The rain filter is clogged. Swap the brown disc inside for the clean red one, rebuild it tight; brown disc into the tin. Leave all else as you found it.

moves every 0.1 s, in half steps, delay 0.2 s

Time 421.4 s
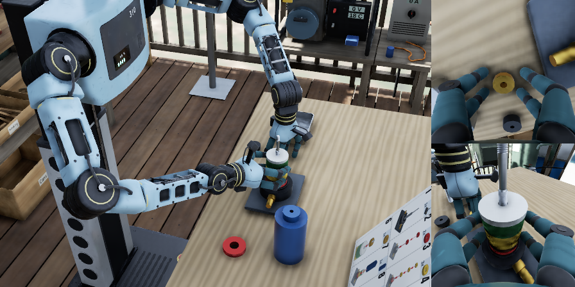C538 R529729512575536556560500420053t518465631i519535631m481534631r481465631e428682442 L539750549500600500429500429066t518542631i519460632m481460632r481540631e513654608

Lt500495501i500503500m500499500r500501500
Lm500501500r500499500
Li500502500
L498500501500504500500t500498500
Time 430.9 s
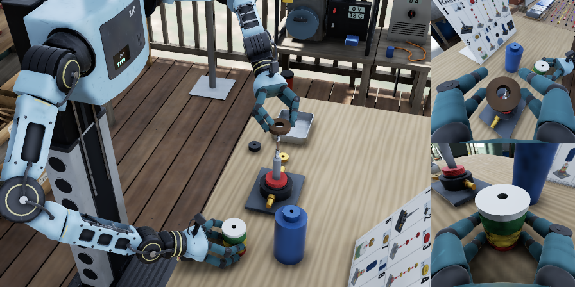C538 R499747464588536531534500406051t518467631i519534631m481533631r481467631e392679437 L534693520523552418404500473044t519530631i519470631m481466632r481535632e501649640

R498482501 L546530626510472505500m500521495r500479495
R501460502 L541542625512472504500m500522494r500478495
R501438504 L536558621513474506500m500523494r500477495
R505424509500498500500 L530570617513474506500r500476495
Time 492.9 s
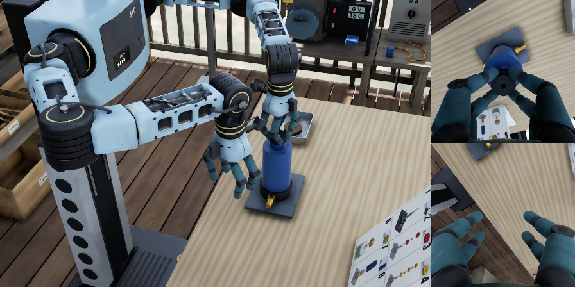C538 R500691459500600500565500424060t519462631i519538631m481538631r481462631e432631425 L530702513500600499585500553013t520514630i519485630m481486630r481515630e514640588

L499502503502650499500t498493498i501516493m501513495r501484493
L499502503500648500500i501516493m501513495r501484493
L499504503500648500500i501516493m501513495r501484493e500500500
L499504503500640500500i501516493m501513495r501484493
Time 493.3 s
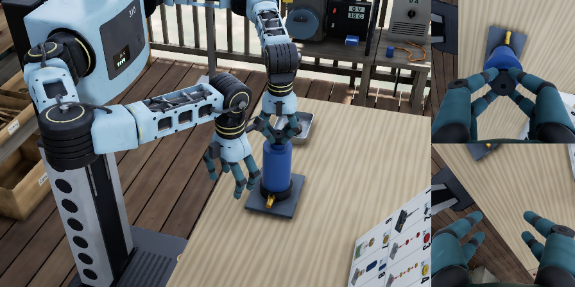C538 R500691459500600500565500424060t519462631i519538631m481538631r481462631e432631425 L530702513500600500594500467013t519514630i519485630m481486630r481515630e514640587

L499502503499616498500i501516493m501513495r501484493
L501502502500584500500i501516493m501513495r501484493
L501504502500550500500i501516493m501513495r501484493
Li501516493m502513495r501484493
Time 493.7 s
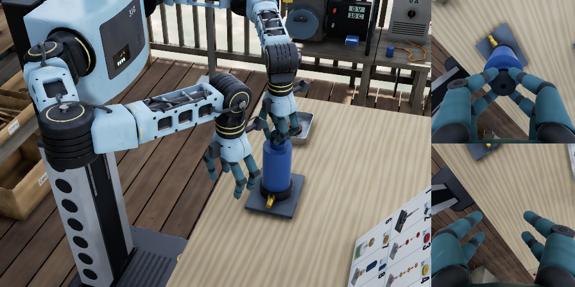C538 R500691459500600500565500424060t519462631i519538631m481538631r481462631e432630425 L530702513500600500549500413013t519515630i519486630m481486630r481515630e514640588

Li501516493m502513495r502484493
Li502516493m502513495r502484493
Li502516493m502513495r502484493
L498500501500500500500i502516493m502513495r502484493
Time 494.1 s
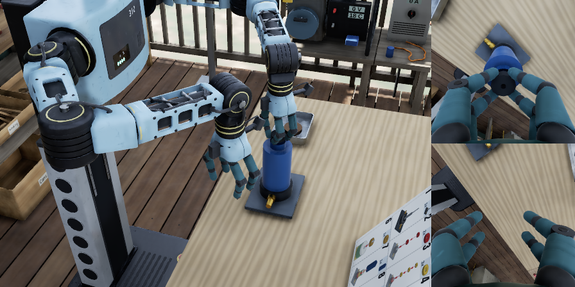C538 R500691459500600500565500424060t519462631i519538631m481538631r481462631e432630425 L530702513500600500540500408013t519515630i519486630m481486630r481515630e514640587

Li502516493m502513495r502484493
Li502516493m502513495r502484493
Li502516493m502513495r502484493
Lt499494497i501514494m501511495r501486494
L498502501500496500500t500497499i501506498m501505498r501494498
L498502501500492500500t500501500i500499500m500499500r500501500
L498502501499488498500t500503500i500497500m500497500r500503500
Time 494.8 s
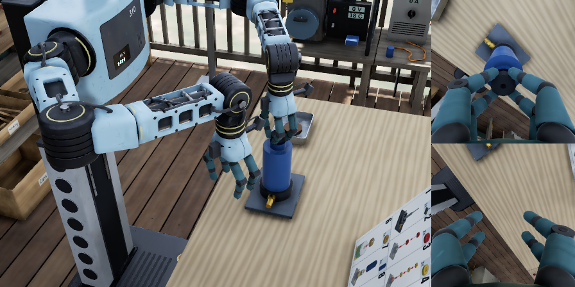C538 R500691459500600500565500424060t519462631i519538631m481538631r481462631e432630425 L530702513500600500540500408013t519515630i519485630m481486630r481515630e514640587

L498504501499486498500t500505500i500495500m500496500r500505500
L499502503500474500500t499507500i500493500m500492500r500507500
L499502503500458500500t499507501i500492501m500492501r500507501
L499500503500424500500t499504501i500495501m500494501r500504501
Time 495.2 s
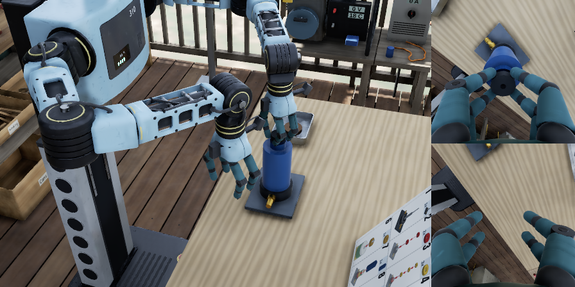C538 R500691459500600500565500424060t519462631i519538631m481538631r481462631e432630425 L530702513500600500548500412024t519520630i519480630m481481630r481520630e514640587

L498500501500392500500i500498501m500498501e499500498
L498498501500368500500
L498498501498358501500
L498500501498354501500e500504500
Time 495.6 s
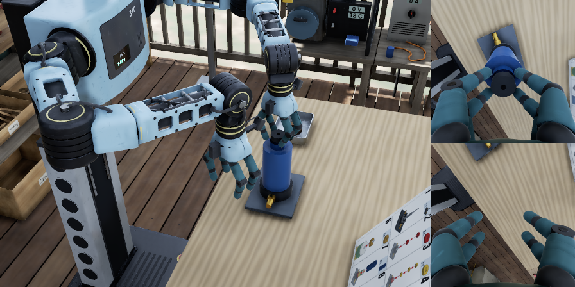C538 R500691459500600500565500424060t519462631i519538631m481538631r481462631e432630425 L530702513500600500587500451033t518524631i519475631m481476631r481524631e514640587

L499500503500352500500
L499500503500352500500
L498500501500352500500e499500498
L498500501498352501500
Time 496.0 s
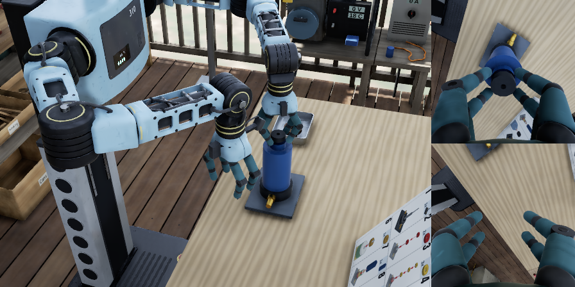C538 R500691459500600500565500424060t519462631i519538631m481538631r481462631e432630425 L530702513500600500593500536032t518524631i519476631m481476631r481524631e514641587

L498500501498352501500
L499500503498352501500e501500502
L499500503500352500500
L499500503500352500500
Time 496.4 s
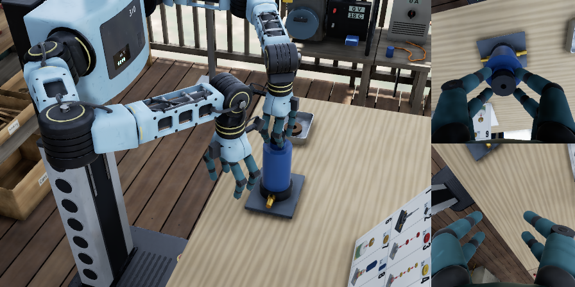C538 R500691459500600500565500424060t519462631i519538631m481538631r481462631e432630425 L530702513500600500531500595032t518524631i519476631m481476631r481524631e514642588

L498500501500352500500
L498500501498352501500e500502500
L498500501498352501500
L499500503498354501500
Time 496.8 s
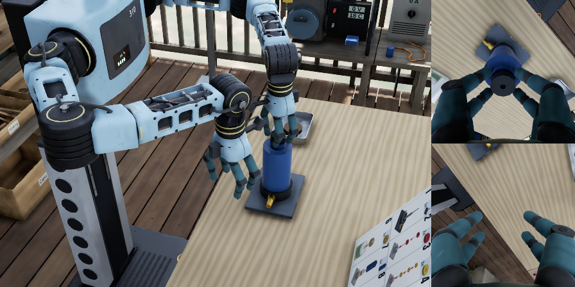C538 R500691459500600500565500424060t519462631i519538631m481538631r481462631e432630425 L530702513500600500446500584032t518524631i519476631m481476631r481524631e514642587

L499500503498354501500
L499500503500352500500e499506498
L499500503500352500500
L498500501499352498500
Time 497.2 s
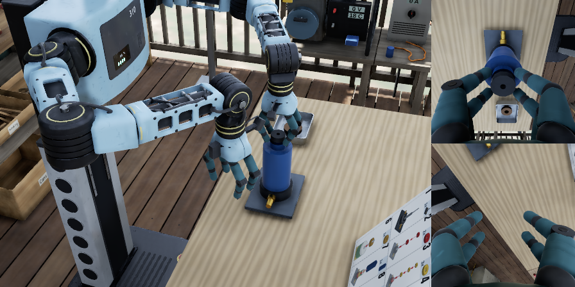C538 R500691459500600500565500424060t519462631i519538631m481538631r481462631e432630425 L530702513500600500401500512032t518524631i519476631m481476631r481524631e514643588

L498500501499352498500e500500500
L498500501500354500500
L498498501500358500500
L498500501498382501500
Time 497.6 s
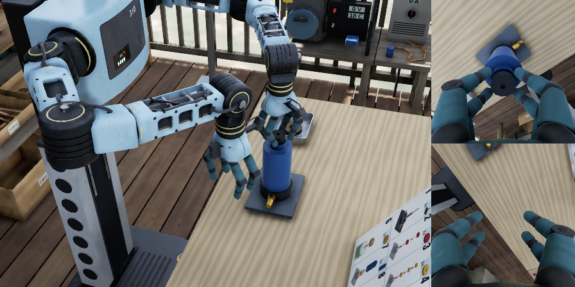C538 R500691459500600500565500424060t519462631i519538631m481538631r481462631e432630425 L530702513500600500427500431032t518524631i519476631m481476631r481524631e514644587

L499500503499410498500
L499500503500446500500
L499500503500474500500
hold
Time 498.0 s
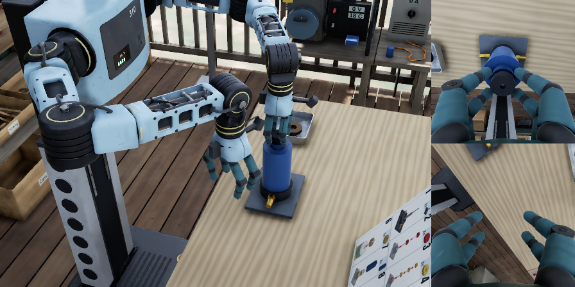C538 R500691459500600500565500424060t519462631i519538631m481538631r481462631e432630425 L530702513500600500479500402032t518524631i519476631m481476631r481524631e514645588

hold
hold
L498500501500504500500t500495500i500506500m500506500r500495500
L498500501500508500500
L498500501500510500500t500495500i500506500m500506500r500494500
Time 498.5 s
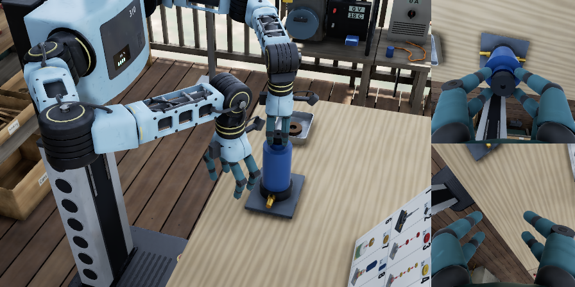C538 R500691459500600500565500424060t519462631i519538631m481538631r481462631e432630425 L530702513500600500482500402032t518524631i519476631m481476631r481524631e514645588

L499500503500512500500t500495500i500506500m500506500r500494500
L499500503500510500500t500495500i500506500m500506500r500495500
L499500503500514500500t500495500i500501500m500501500r500499500
L498500501500528500500t500497499i500506498m500506498r500494498
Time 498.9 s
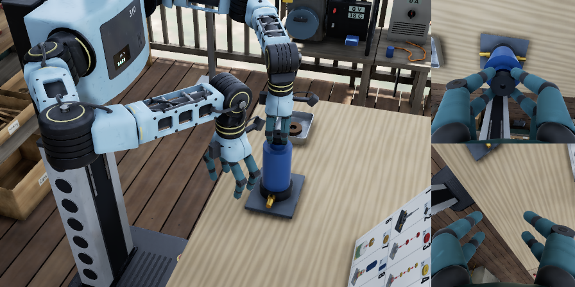C538 R500691459500600500565500424060t519462631i519538631m481538631r481462631e432630425 L530702513500600500476500403019t518517631i519482632m481482632r481518632e514645588

L498500501499548498500t500494497i500513495m500513495r500486495e501494502
L498500501499582498500t500493497i500515494m500515494r500485494
L499500503500612500500
L498500501500634500500t500493497i500514494r500486494e501490502
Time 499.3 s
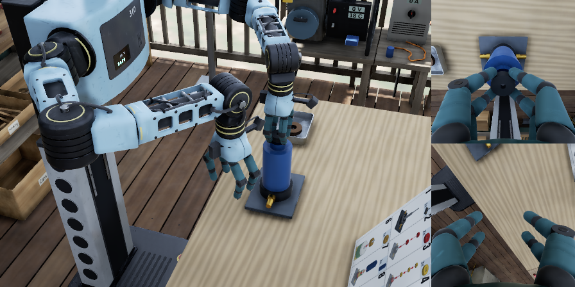C538 R500691459500600500565500424060t519462631i519538631m481538631r481462631e432630425 L530702513500600500458500409015t519515631i519484631m481484631r481517631e514645588

L498500501500642500500t500492497i500515494m500515494r500484494
L498500501500646500500t499491497i500517493m500517493r500482493
L498498501500648500500t499491497i500518492m500518492r500481492
L499498503500648500500e501492502
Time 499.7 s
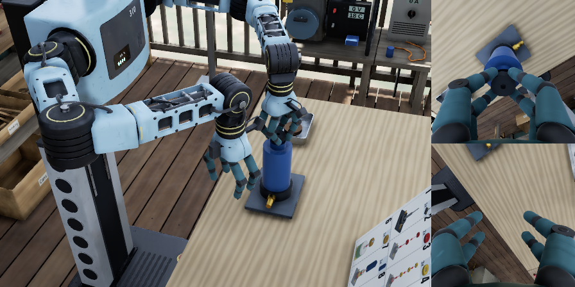C538 R500691459500600500565500424060t519462631i519538631m481538631r481462631e432630425 L530702513500600500410500455014t519514630i519485631m481485631r481516631e514644588

L499500503500648500500r500482492
L499500503499646498500
L499498503499646498500
L499498503502648499500e501490496
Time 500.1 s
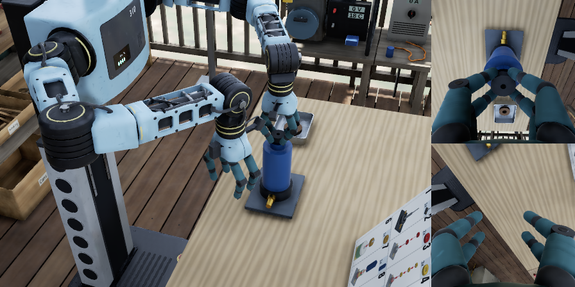C538 R500691459500600500565500424060t519462631i519538631m481538631r481462631e432630425 L530702513500600500414500550013t519514630i519485631m481485631r481516631e514643588

L499498503502648499500
L499498503502648499500
L499498503500646500500
L499500503500646500500e500496500
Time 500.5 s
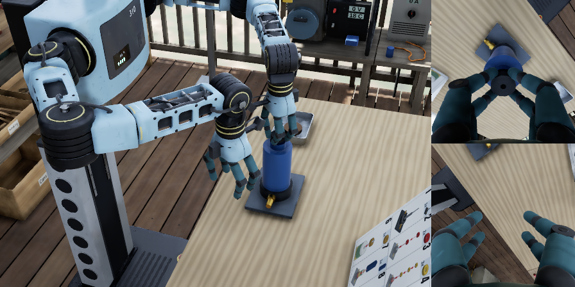C538 R500691459500600500565500424060t519462631i519538631m481538631r481462631e432630425 L530702513500600500484500599013t519514630i519485631m481485631r481516631e514642588

L499498503500648500500
L498498501500648500500
L498500501502648499500e499494498
L498500501501648497500
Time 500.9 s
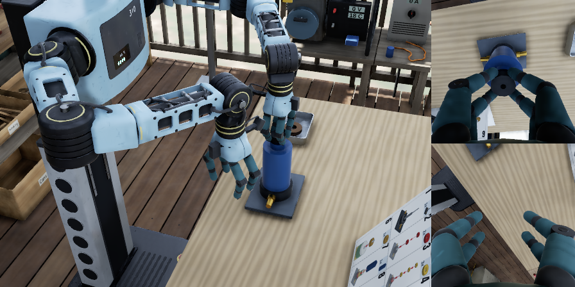C538 R500691459500600500565500424060t519462631i519538631m481538631r481462631e432630425 L530702513500600500566500575013t519514630i519485631m481485631r481516631e514641588

L498498501499648498500
L498498501500646500500
L498498501500646500500e500496500
L498500501502644499500
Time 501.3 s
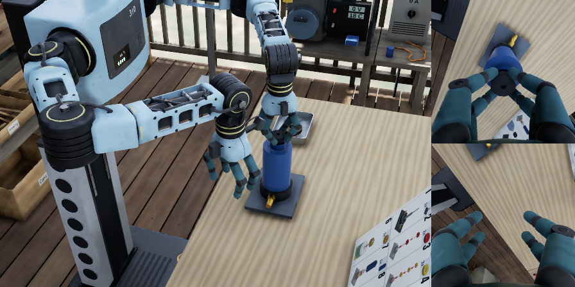C538 R500691459500600500565500424060t519462631i519538631m481538631r481462631e432630425 L530702513500600500600500497013t519514630i519485631m481485631r481516631e514641588

L498498501500638500500
L498498501500614500500
L498498501500584500500e500496500
L498498501499548498500
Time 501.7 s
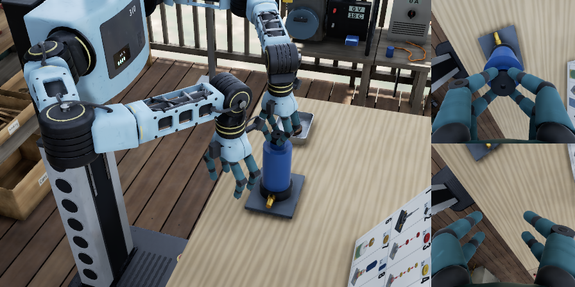C538 R500691459500600500565500424060t519462631i519538631m481538631r481462631e432630425 L530702513500600500565500424013t519514630i519485631m481485631r481516631e514641587

hold
hold
hold
hold
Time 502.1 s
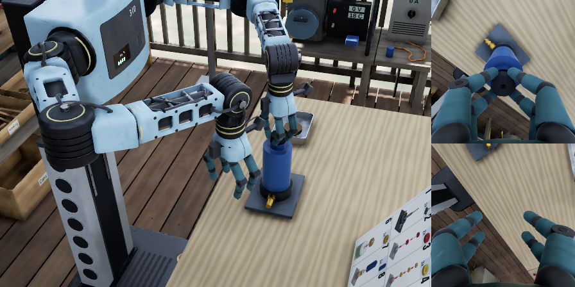C538 R500691459500600500565500424060t519462631i519538631m481538631r481462631e432630425 L530702513500600500540500408013t519514630i519485631m481485631r481516631e514640587

hold
L498498501500496500500t499494498i501513495m501513495r501486495
L498498501500492500500t500498499i500505498m500504498r500495498
L498498501500490500500t500501500i500499500m500499500r500501500
L498500501500486500500t500503500i500497500m500497500r500503500
L498500501500472500500t500505500i500495500m500496500r500505500
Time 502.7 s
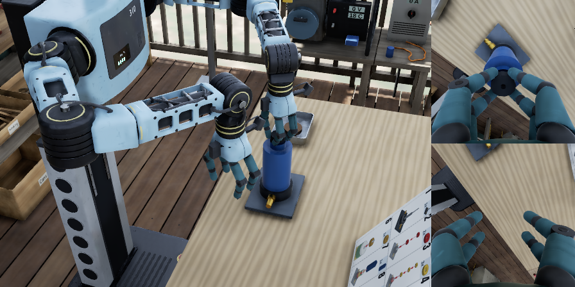C538 R500691459500600500565500424060t519462631i519538631m481538631r481462631e432630425 L530702513500600500543500410015t519515630i519484631m481484631r481517631e514640587

L498500501500452500500t500508500i500492500m500493500r500508500
L498500501500418500500r500506500e499500498
L499500503500386500500i500496500r500503500
L499500503500364500500i500499500m500499500e500498500
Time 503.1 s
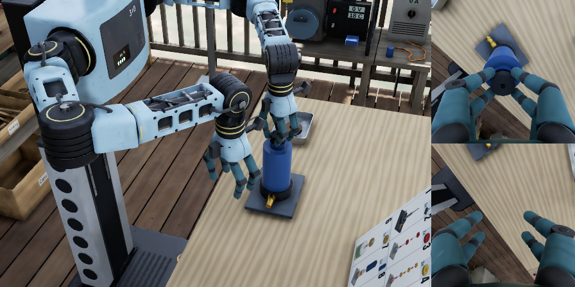C538 R500691459500600500565500424060t519462631i519538631m481538631r481462631e432630425 L530702513500600500560500420028t519522631i519478631m481478631r481523631e514641587

L499500503500356500500
L499500503500354500500
L498500501498352501500e500502500
L498500501498352501500
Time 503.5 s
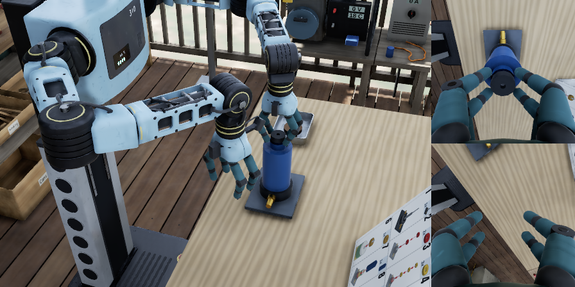C538 R500691459500600500565500424060t519462631i519538631m481538631r481462631e432631425 L530702513500600500599500486033t519524631i519475631m481476631r481524631e514641587

L498500501500352500500
L499500503500352500500e499504498
L499502503500352500500
L499502503498352501500e501500502
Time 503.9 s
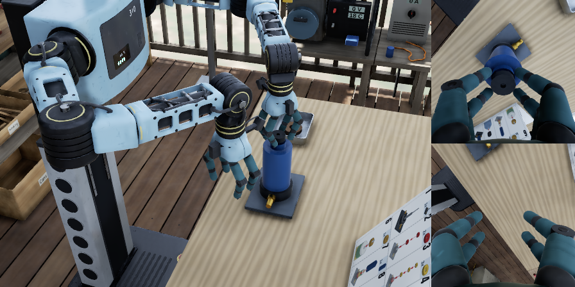C538 R500691459500600500565500424060t519462631i519538631m481538631r481462631e432630425 L530702513500600500581500559033t519524631i519475631m481476631r481524631e514641587

L496500501498352501500
L498498501498352501500
L498500501500352500500
L499500503500354500500e500500500
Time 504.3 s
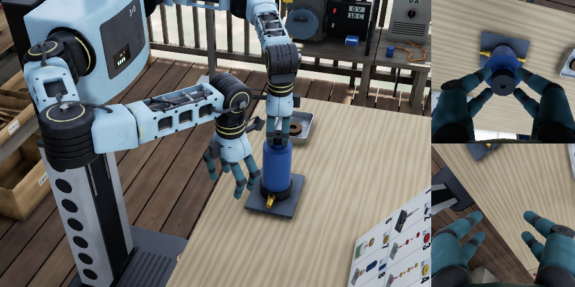C538 R500691459500600500565500424060t519462631i519538631m481538631r481462631e432630425 L530702513500600500494500600033t519524631i519475631m481476631r481524631e514642587

L499500503500354500500
L499500503499352498500
L498500501497352499500
L498500501498352501500e500502500
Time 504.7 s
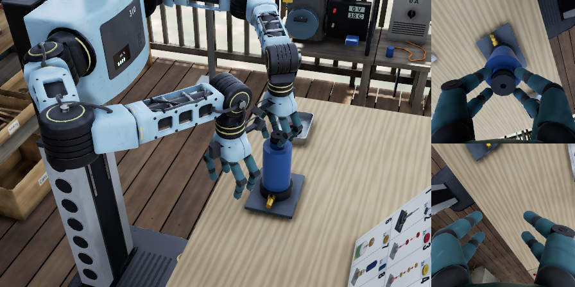C538 R500691459500600500565500424060t519462631i519538631m481538631r481462631e432631425 L530702513500600500419500559033t519524631i519475631m481476631r481524631e514642587

L499500503498352501500
L499500503500352500500
L499500503500352500500
L498500501500356500500
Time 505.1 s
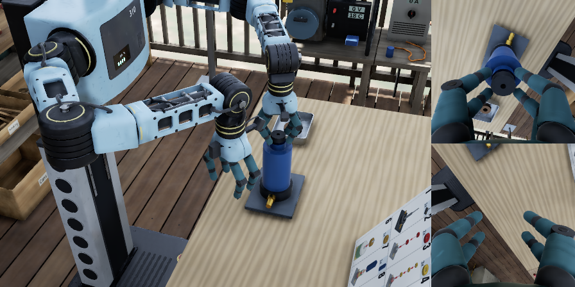C538 R500691459500600500565500424060t519462631i519538631m481538631r481462631e432630425 L530702513500600500403500475033t519524631i519475631m481476631r481524631e514643588

L498500501500362500500e499502498
L498500501499386498500
L498500501499416498500
L496500501500452500500
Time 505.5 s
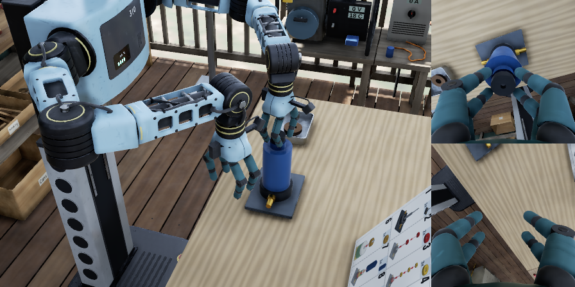C538 R500691459500600500565500424060t519462631i519538631m481538631r481462631e432630425 L530702513500600500455500411033t519524631i519475631m481476631r481524631e514644587

hold
L499500503500494500500
hold
hold
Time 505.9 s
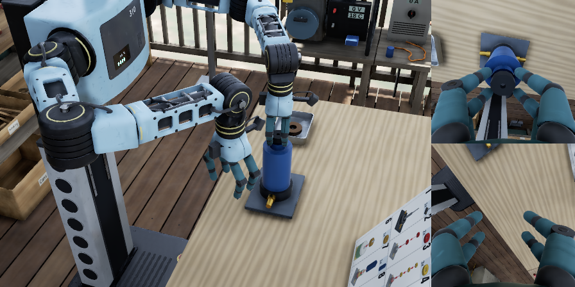C538 R500691459500600500565500424060t519462631i519538631m481538631r481462631e432630425 L530702513500600500482500402033t519524631i519475631m481476631r481524631e514645587

L498500501500504500500t500496501i500506500m500506500r500494500
L498500501500508500500
L498500501500512500500t500496500m500506500
L499500503500512500500t499494500i500506500m500506500r500494500
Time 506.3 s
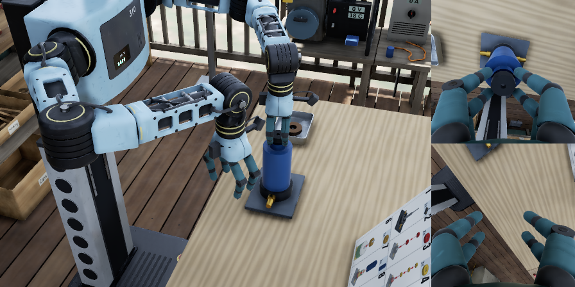C538 R500691459500600500565500424060t519462631i519538631m481538631r481462631e432630425 L530702513500600500481500402026t519521631i519479631m481480631r481521631e514645587

L499500503500510500500t499494500i500506500m500501500r500495500
L498500501500512500500t500495500i500503500r500499500
L498502501500528500500t500497499i500505498m500507498r500494498
L499502503500548500500t500494497i500511495m500514495r500488495
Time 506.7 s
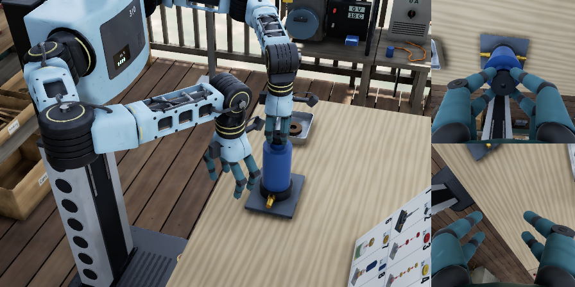C538 R500691459500600500565500424060t519462631i519538631m481538631r481462631e432630425 L530702513500600500474500403018t519517632i519483632m481482632r481518632e514645587

L499500503500582500500t500493496i500514494m500516494r500486494
L498500501500612500500i500512495r500488495e501490502
L498500501500634500500t499493497i500512495r500487495
L498498501499644498500t499492497i500514494m500515494r500486494
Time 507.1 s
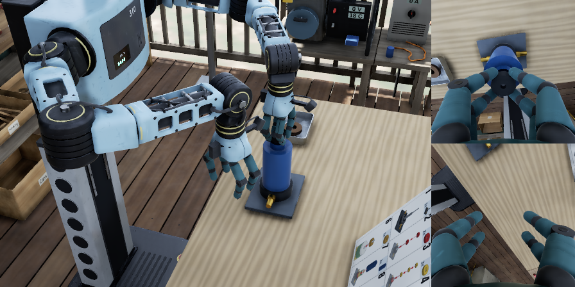C538 R500691459500600500565500424060t519462631i519538631m481538631r481462631e432630425 L530702513500600500437500423015t519515630i519485630m481485631r481515631e514644587

L498498501500646500500t499491497i500515494m500517493r500484494
L498498501500648500500i500516493r500483493e500496500
L498500501500648500500
L498500501500648500500e501488502
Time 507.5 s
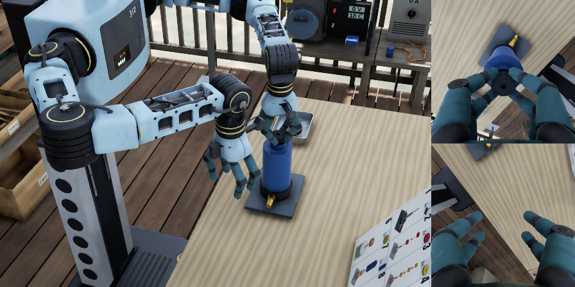C538 R500691459500600500565500424060t519462631i519538631m481538631r481462631e432631425 L530702513500600500400500498014t519515630i519485630m481485631r481515630e514644587

L498498501500646500500
L499498503500646500500
L499498503500646500500
L499498503500648500500
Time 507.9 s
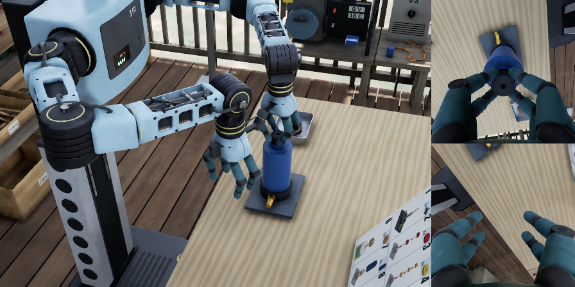C538 R500691459500600500565500424060t519462631i519538631m481538631r481462631e432630425 L530703513500600500434500576014t519515630i519486630m481485631r481515630e514642588

L499498503502648499500e501490496
L498498501502648499500
L498498501502648499500
L499500503500646500500
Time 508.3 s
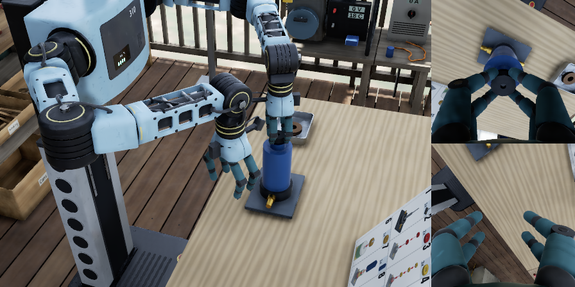C538 R500691459500600500565500424060t519462631i519538631m481538631r481462631e432631425 L530703513500600500517500599014t519515630i519486630m481485631r481515630e514641587

L499500503500646500500e500498500
L499498503500646500500
L499498503502648499500
L499500503502648499500e501490496
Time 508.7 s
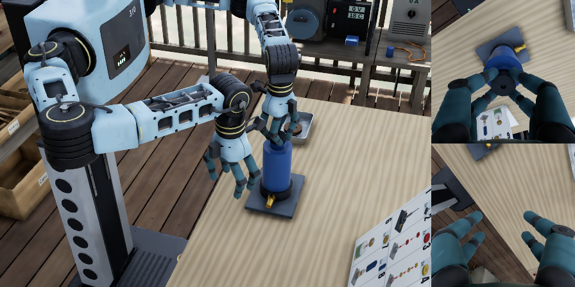C538 R500691459500600500565500424060t519462631i519538631m481538631r481462631e432630425 L530703513500600500586500551014t519515630i519485630m481485631r481515630e514641588

L498500501501648497500
L498498501499646498500
L498498501500644500500
L498500501500638500500
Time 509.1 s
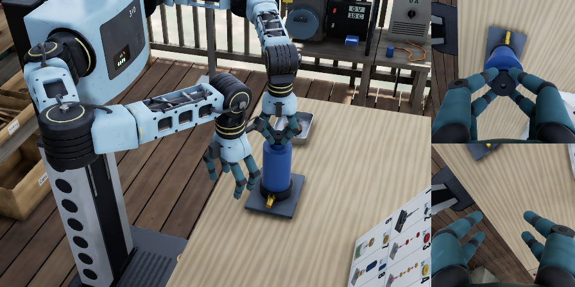C538 R500691459500600500565500424060t519462631i519538631m481538631r481462631e432631425 L530703513500600500594500466014t519515630i519485630m481485631r481515630e514640587

L498498501500614500500e500492500
L498498501499584498500
L498498501499548498500
hold
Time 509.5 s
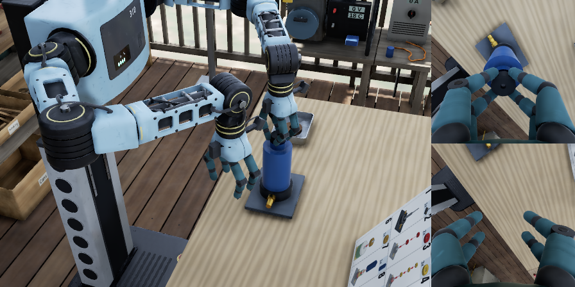C538 R500691459500600500565500424060t519462631i519538631m481538631r481462631e432631425 L530703513500600500549500413014t519515630i519485630m481485631r481515630e514640587

L498498501500506500500
hold
hold
L498498501500496500500t500493498i500511496m500513495r500488496
L498498501500492500500t500498500i500504499m500505499r500496499
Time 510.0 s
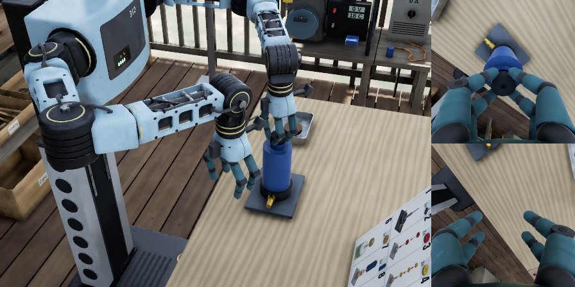C538 R500691459500600500565500424060t519462631i519538631m481538631r481462631e432631425 L530703513500600500540500408014t519515630i519485630m481485631r481515630e514640587

L498498501500490500500t500501500i500499500m500499500r500501500
L498500501500486500500t500503500i500497500m500497500r500503500
L498500501500472500500t500505500i500495500m500495500r500505500
L498500501500452500500t499507500i500493500m500492500r500507500
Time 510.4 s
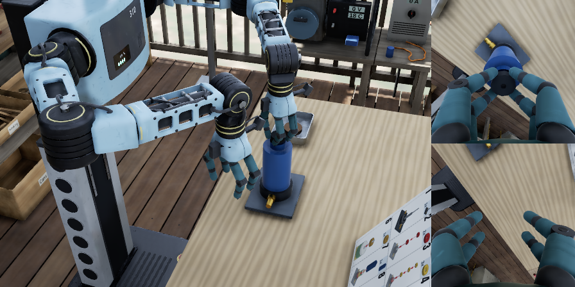C538 R500691459500600500565500424060t519462631i519538631m481538631r481462631e432631425 L530702513500600500544500410017t519517631i519484631m481483631r481517631e514640587

L499500503500418500500i500492500m500493499r500507500
L499500503500388500500i500495500m500496499r500504500
L499502503500368500500i500498500m500499500e500500500
L498500501500360500500
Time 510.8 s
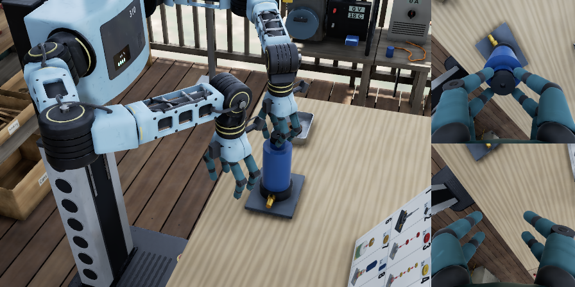C538 R500691459500600500565500424060t519462631i519538631m481538631r481462631e432631425 L530702513500600500571500430031t519524631i519476631m481476631r481524631e514641587

L498500501500356500500i500501500
L498500501500354500500
L499500503500354500500e500500500
L499500503500354500500
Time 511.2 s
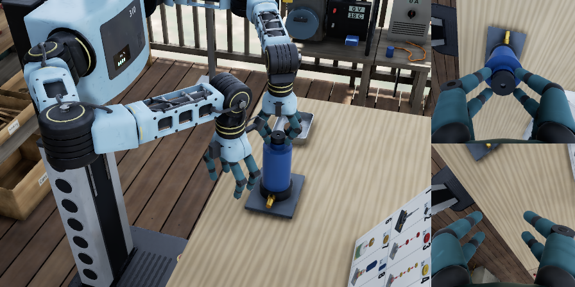C538 R500691459500600500565500424060t519462631i519538631m481538631r481462631e432631425 L530703513500600500600500506033t518524631i519476631m481476631r481524631e514641587

L499500503500354500500
L498500501498354501500
L498500501498354501500e500500500
L499500503500354500500
